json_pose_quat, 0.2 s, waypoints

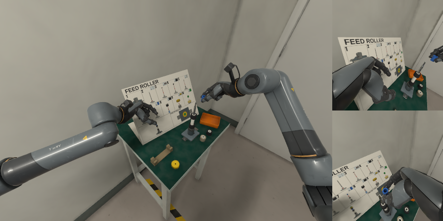R 638 -96 250, 3 68 -73, 97 -19 -14, 3, tips 17 33 123, 25 61 125, 6 44 67, -13 42 60. L 551 120 188, 16 -74 -66, -98 -21 0, 24, tips 16 -18 123, 26 -74 125, 6 -44 75, -13 -40 66. Base. Head 7 39. Camera 135 11 573, 77 10 -63, 13 -99 0
{"right": {"position": [0.638, -0.096, 0.250], "rotation": [0.279, -0.735, -0.571, -0.236], "gripper": 0.003, "thumb": [0.017, 0.033, 0.123], "index": [0.025, 0.061, 0.125], "middle": [0.006, 0.044, 0.067], "ring": [-0.013, 0.042, 0.060]}, "left": {"position": [0.551, 0.120, 0.188], "rotation": [0.260, 0.707, -0.573, 0.322], "gripper": 0.024, "thumb": [0.016, -0.018, 0.123], "index": [0.026, -0.074, 0.125], "middle": [0.006, -0.044, 0.075], "ring": [-0.013, -0.040, 0.066]}, "base": [0.000, 0.000, 0.000], "head": [0.129, 0.681]}

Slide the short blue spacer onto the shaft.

{"right": {"position": [0.639, -0.085, 0.248], "rotation": [0.282, -0.737, -0.570, -0.230], "gripper": 0.000, "thumb": [0.018, 0.038, 0.122], "index": [0.024, 0.055, 0.124]}, "left": {"ring": [-0.013, -0.040, 0.067]}}
